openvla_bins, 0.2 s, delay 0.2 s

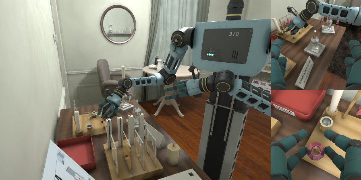R -173 142 901, -51 82 -27, -72 -23 65, 28, tips 19 -22 131, 19 22 131, -19 24 132, -19 -24 132. L 181 2 772, -71 15 69, 65 -25 72, 112, tips 19 66 131, 19 -66 131, -19 -66 131, -19 66 131. Base. Camera 1306, 0 -95 -32

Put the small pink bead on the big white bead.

158 102 129 128 105 121 64 128 128 128 128 128 128 128 128 128 128 128 128 128 128 128 128 128 128 255 128 128 128 128 128 128 128 128 128 128 128 128 128 128 128
